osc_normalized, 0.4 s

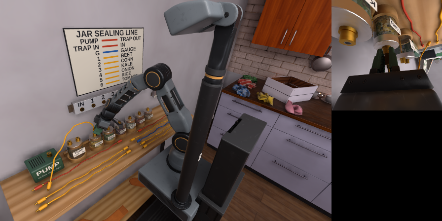R 519 205 122, 28 45 -85, -86 51 -1, 13. Base. Camera -214 551 757, 51 -68 -53, -76 -65 10

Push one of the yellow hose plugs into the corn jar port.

[0.000, 0.000, 0.000, 0.000, 0.000, 0.000, 0.36, 0.000, 0.000, 0.000]
